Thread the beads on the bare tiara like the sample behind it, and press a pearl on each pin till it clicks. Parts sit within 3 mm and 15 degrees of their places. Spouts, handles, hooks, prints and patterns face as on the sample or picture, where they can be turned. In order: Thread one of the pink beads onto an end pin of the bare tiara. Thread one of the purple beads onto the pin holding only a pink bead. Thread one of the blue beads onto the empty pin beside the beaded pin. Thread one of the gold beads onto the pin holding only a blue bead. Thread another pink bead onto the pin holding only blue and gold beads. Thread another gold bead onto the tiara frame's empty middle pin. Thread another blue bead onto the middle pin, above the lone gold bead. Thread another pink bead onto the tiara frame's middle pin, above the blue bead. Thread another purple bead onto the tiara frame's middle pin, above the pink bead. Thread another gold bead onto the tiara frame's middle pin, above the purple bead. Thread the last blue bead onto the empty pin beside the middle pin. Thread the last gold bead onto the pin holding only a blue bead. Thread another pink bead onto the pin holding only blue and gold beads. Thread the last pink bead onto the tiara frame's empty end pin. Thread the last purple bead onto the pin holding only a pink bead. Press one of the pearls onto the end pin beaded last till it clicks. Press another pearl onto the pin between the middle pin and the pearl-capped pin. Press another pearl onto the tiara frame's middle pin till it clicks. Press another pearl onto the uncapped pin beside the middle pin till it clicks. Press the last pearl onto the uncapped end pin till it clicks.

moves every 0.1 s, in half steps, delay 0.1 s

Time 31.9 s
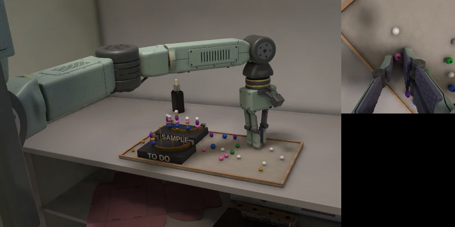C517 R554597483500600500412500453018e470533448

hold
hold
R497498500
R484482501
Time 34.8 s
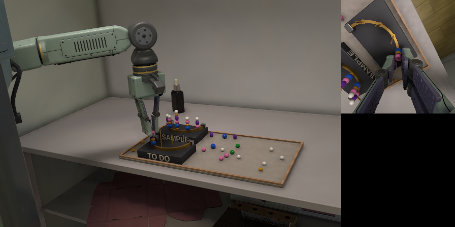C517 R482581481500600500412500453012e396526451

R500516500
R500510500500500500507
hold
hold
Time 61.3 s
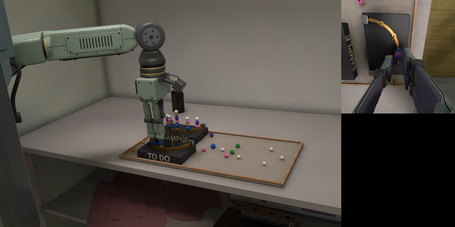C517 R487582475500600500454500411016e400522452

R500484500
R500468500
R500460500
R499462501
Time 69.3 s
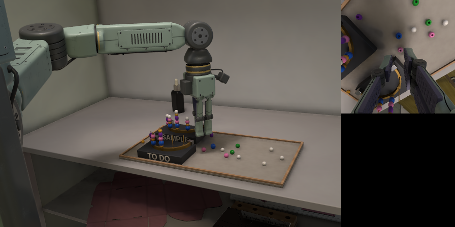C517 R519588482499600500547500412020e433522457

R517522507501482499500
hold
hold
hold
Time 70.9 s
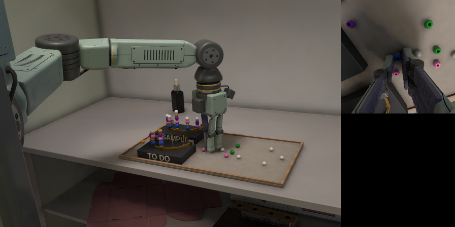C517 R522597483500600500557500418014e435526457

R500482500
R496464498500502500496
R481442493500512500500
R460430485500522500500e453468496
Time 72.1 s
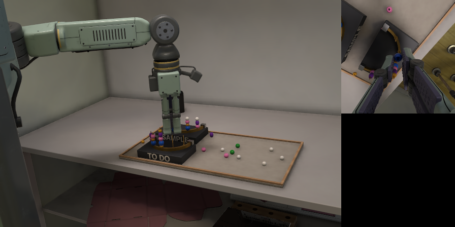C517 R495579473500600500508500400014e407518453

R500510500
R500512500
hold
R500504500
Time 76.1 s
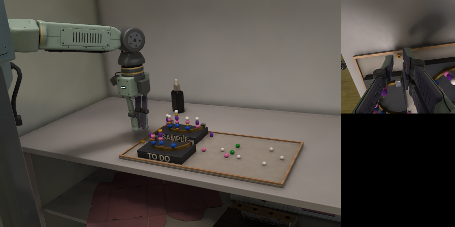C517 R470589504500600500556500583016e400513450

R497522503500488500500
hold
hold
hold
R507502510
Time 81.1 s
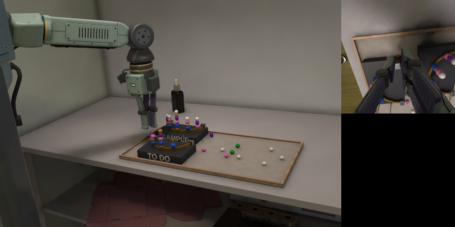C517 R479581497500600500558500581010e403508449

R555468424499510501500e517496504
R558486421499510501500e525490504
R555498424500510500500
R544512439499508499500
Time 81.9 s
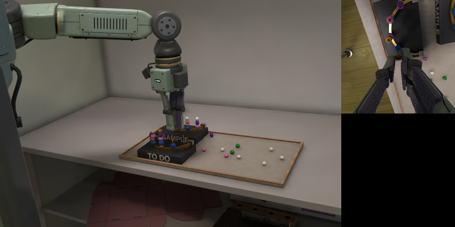C517 R497578471500600501567500574010e410506451

R500514503
R500510500
R500510500
hold
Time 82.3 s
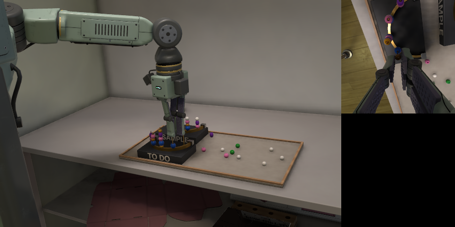C517 R497581471500600500567500574010e410508451

R500504500
hold
hold
R501506501
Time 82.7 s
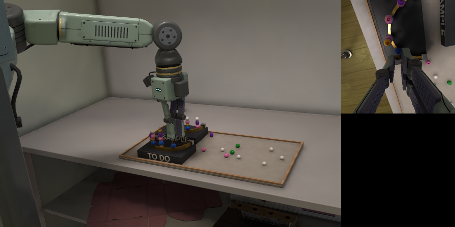C517 R497581471500600500567500574010e410508451

R500514500
R500520500
R500522500
R500516500
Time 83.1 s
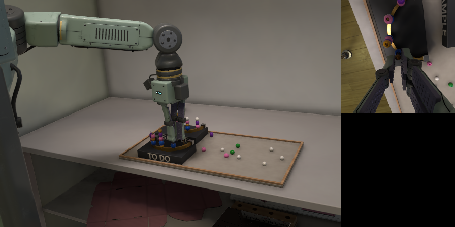C517 R497584471500600500567500574010e410509452

R500510500500500500508
hold
hold
hold
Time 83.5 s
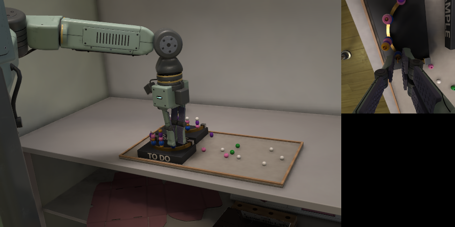C517 R497586471500600500567500574016e410510452

R500498500
R500486500
R500472500
R500464500
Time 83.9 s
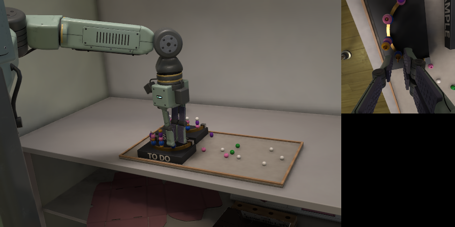C517 R497585471500600500567500574018e410510452

R503464500500502500500
R508476500500512500500
R519488497500526500500
R536500495500544500500
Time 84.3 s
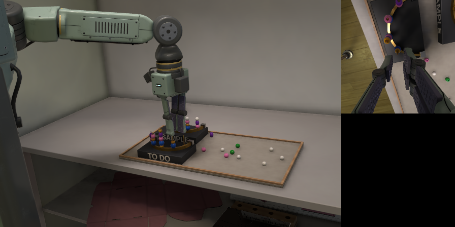C517 R498578471500600500569500572018e410507451

R551502491500564500500
R561500490499580501500
R569502489500590500500
R574512490500594500500
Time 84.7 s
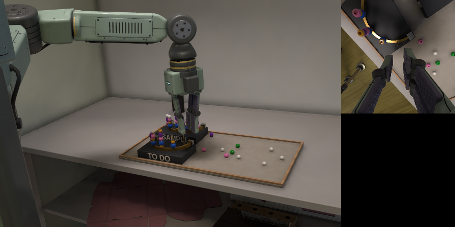C517 R509578470500600500596500527018e423511454

R571524490500592500500
R566542489500584500500
R556556490501574499500
R540554494501554499500
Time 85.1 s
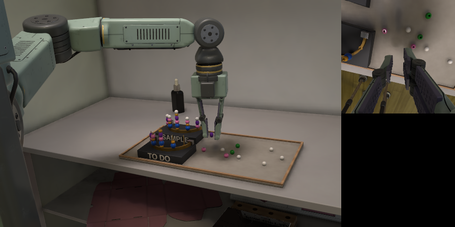C517 R523583468499600499596500470018e434517456

R526540496501536499500
R514522498500520497500
hold
R499500501500500500500
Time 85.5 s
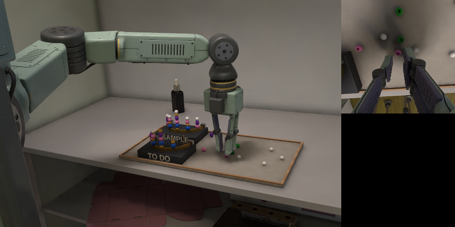C517 R529592466500600500583500444018e440523456

hold
hold
R500502500
R500504500
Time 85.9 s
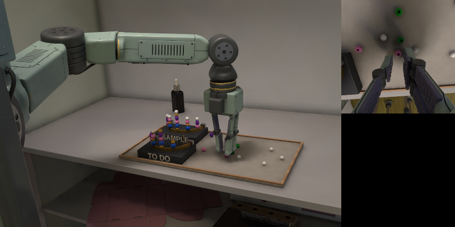C517 R529592467500600500582500443018e440523456

R500510500
R500514500
R500518500
R500518500
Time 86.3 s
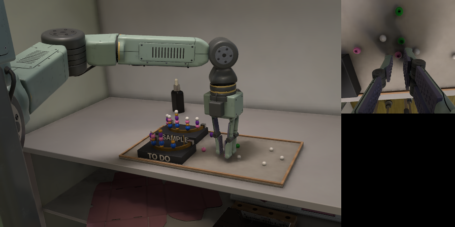C517 R529595467500600500583500443018e440524457

R500514500
R500508500500500500491
hold
hold
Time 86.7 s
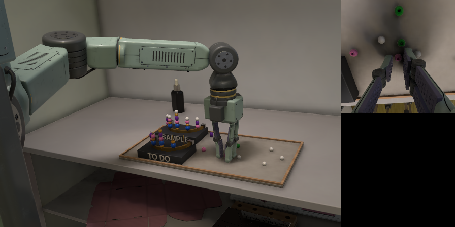C517 R529597467500600500582500443018e440525457

hold
hold
hold
R499498499
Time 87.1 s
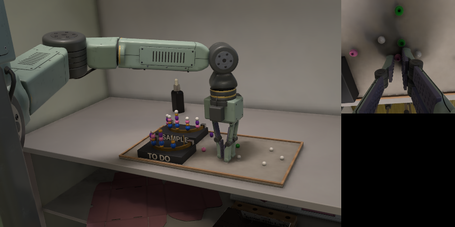C517 R529597467500600500583500443012e440525457

R494482500500504500500
R484462503500512500500
R459438508500530500500
R431424511500552500500e429472499
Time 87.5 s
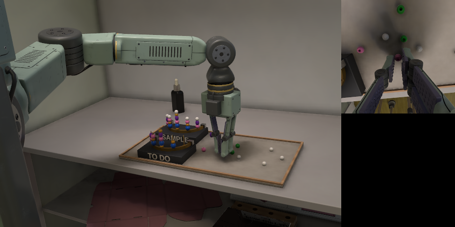C517 R525590467500600500576500435012e435521457

R406430515500570500500
R394450517499578501500
R394474517499578501500
R409492515499568501500
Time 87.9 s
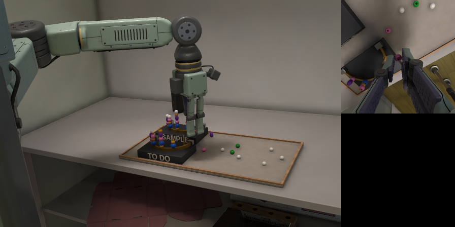C517 R506578470501600501539500408012e419518456

R433504512499550501500
R463508507499528501500
R486510502500512503500
R496510501
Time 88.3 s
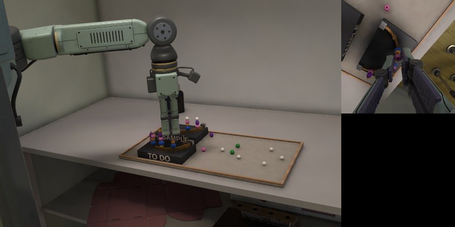C517 R494579472501600500508500400012e406519453

R499510501
R500510500
hold
R500502500
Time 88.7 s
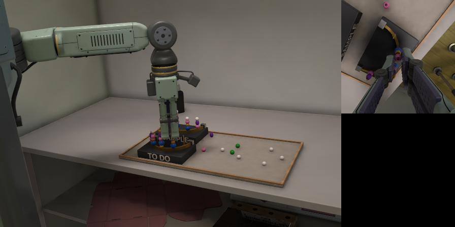C517 R494581472500600500507500400012e406520454

hold
hold
R500510500
R500518500
R503516500
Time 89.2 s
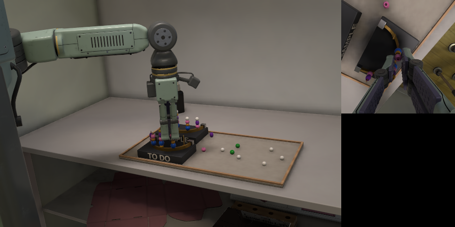C517 R494583472500600500508500400012e406521454

R503510500500500500510
R500504500500500500506
hold
hold
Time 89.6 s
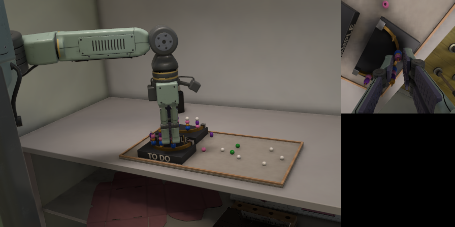C517 R494585472500600500508500400018e406522454

R500498500
R500488500
R500476500
R500472500
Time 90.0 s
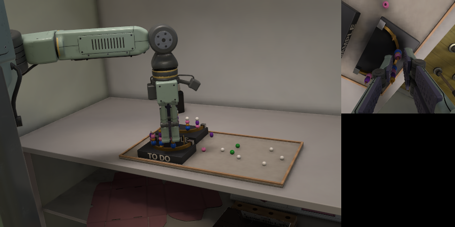C517 R494582472500600500507500400018e406521454

R501474501
R512482505500498500500
R528494510500496500500
R550500517500492500500
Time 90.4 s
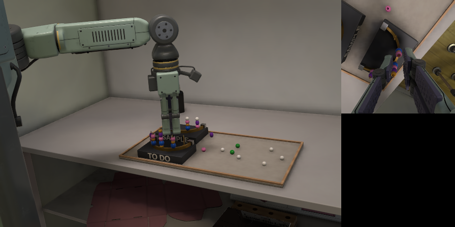C517 R497578473500600500509500400018e409519454

R565502522500490500500
R568510522500488500500
R564522523501488499500
R546538518501492499500
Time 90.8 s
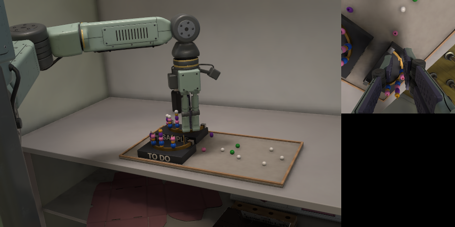C517 R511580478500600500517500401018e423520457

R528550510
R512548505
R504536502
R500520500
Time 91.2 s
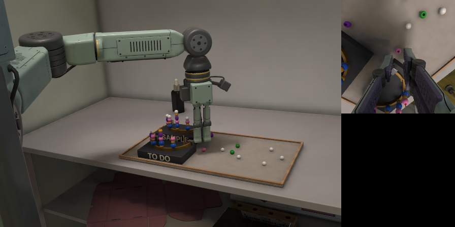C517 R515589480500600500519500402018e427524457

hold
hold
hold
R500502500
R499504499
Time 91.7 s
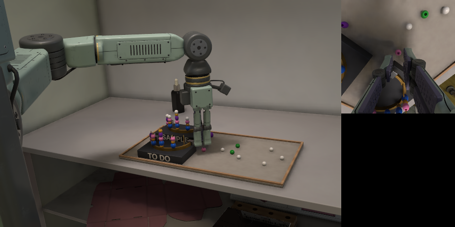C517 R515591480500600500519500402018e427525457

R499508499
R500512500
R500518500
R500520500
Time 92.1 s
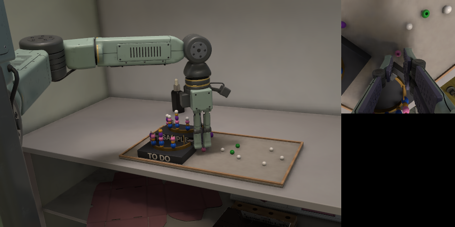C517 R515593480500600500519500402018e427526457

R500518500
R500516500
R500512500
R500506500500498500491
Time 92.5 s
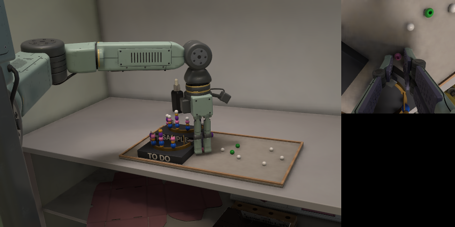C517 R514597479500600500519500402018e427528458

R500502500
R500502500500500500500
R500500500
R500498500
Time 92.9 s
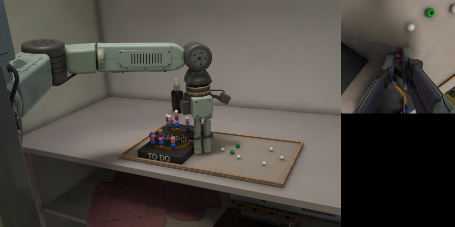C517 R514597479500600500519500402012e427528458

R500482500
R500464500
R500442500
R496432498500496500500
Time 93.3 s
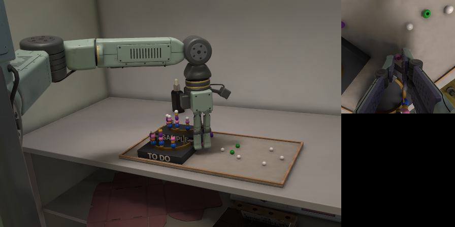C517 R514592479500600500519500402012e427527458

R482438492500484500500
R465456485500468500500
R454476482500456500500e451486493
R450494480499452501500
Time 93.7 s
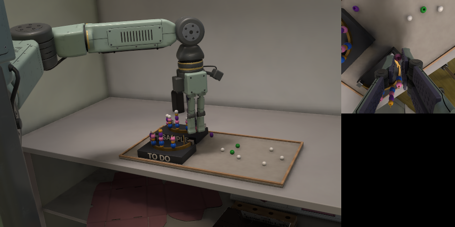C517 R509580477501600501535500406012e423519456

R458504484499462501500
R474508489500476500500
R488508495500488500500
R496510498
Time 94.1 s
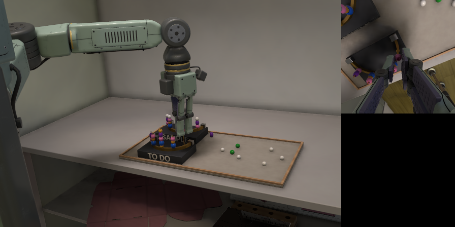C517 R502581474500600501557500418012e414518455

R500510500
R500512500
hold
hold
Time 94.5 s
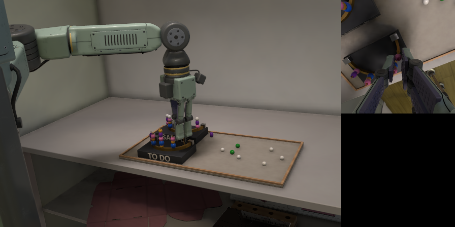C517 R502583474500600500557500418012e413519455

hold
R500510500
R500518500
R501526499
R501526499
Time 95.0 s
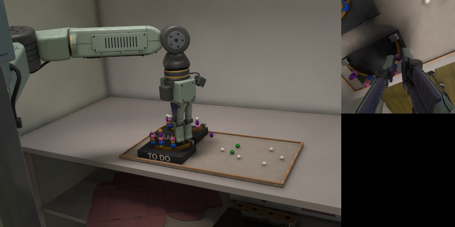C517 R502585474500600500557500418012e413520455

R500522500
R499512501500500500505
R500504500
hold
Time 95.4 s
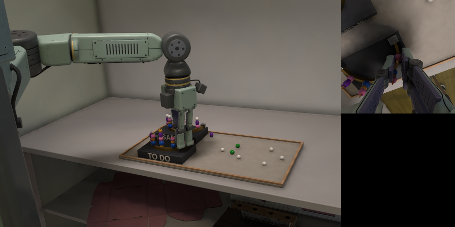C517 R502589474500600500557500418012e414522456

hold
R500498500
R500486500
R500472500
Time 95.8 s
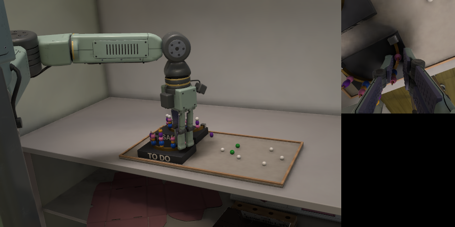C517 R502589474500600500557500418017e414522456

R500460500
R500458503500498500500
R505468506500492500500
R511486512500482500500
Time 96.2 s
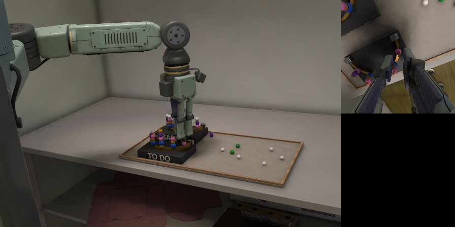C517 R502580475500600500559500419017e414518455

R523496528500464500500
R533500543500444500500
R545500556500428500500
R552500564500416500500
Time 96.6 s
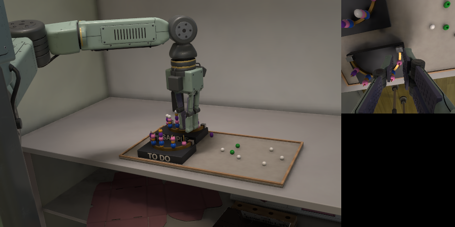C517 R507580481500600500581500441017e419517456

R555504567500410500500
R556512568503410500500
R552530564503416500500
R543544553503428500500
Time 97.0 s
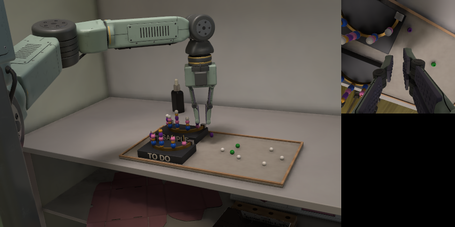C517 R519582496500600499600500501017e436518456

R530548540501448499500
R520540525501468499500
R508522512
R501508504503496500500
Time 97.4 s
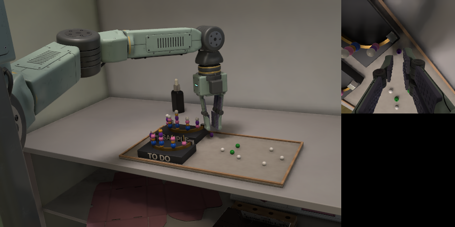C517 R525590503500600499594500535017e448524455

R500500500
hold
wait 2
R500502500
R500504500
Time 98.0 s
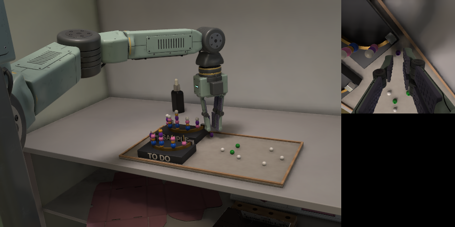C517 R525591503500600500593500536017e448525455

R500512500
R500518500
R500522500
R500524500
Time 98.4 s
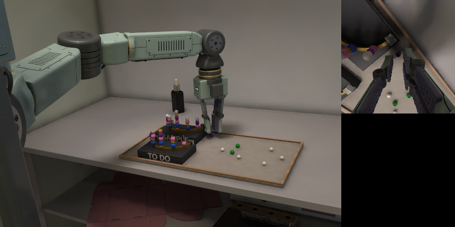C517 R525593503500600500593500535017e448526455

R500518500
R500510500500500500492
hold
hold
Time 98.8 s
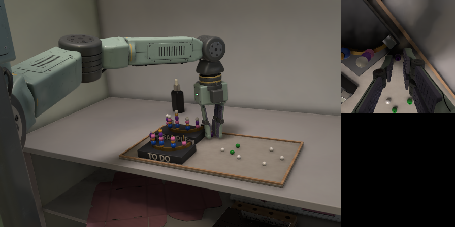C517 R525597503500600500594500535015e448528456

hold
R500496500
R500482500
R497462497500502500500
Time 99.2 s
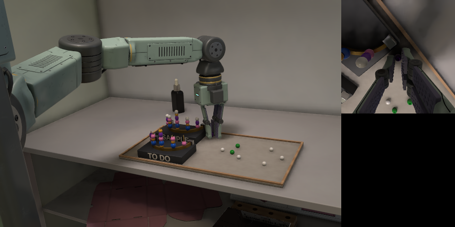C517 R525597503500600500594500535011e448528456

R489442488500516500500
R480432475500532500500
R466438456500556500500
R452458441500576500500
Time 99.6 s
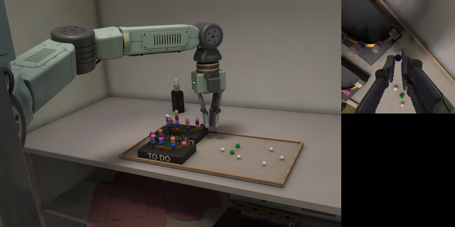C517 R522584499500600501598500519011e440519456

R443482430499590501500
R440494425497596500500e412500501
R443500428497592500500
R447502435499584501500
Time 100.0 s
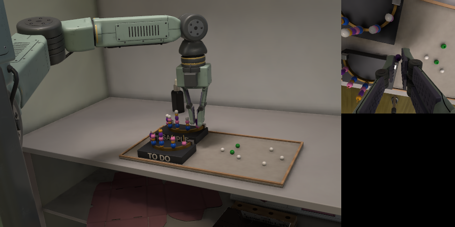C517 R511580486500600501593500463011e426517456

R457504447499566501500
R472506466499544501500
R485506484497522503500
hold
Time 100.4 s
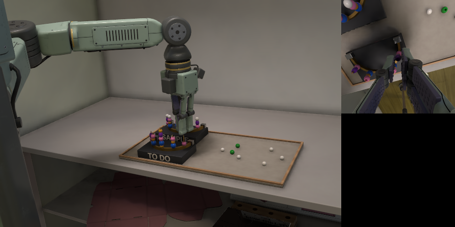C517 R502580475500600501563501423011e414518455

R501500499497502500500
hold
R500500500500500500500
R500502500
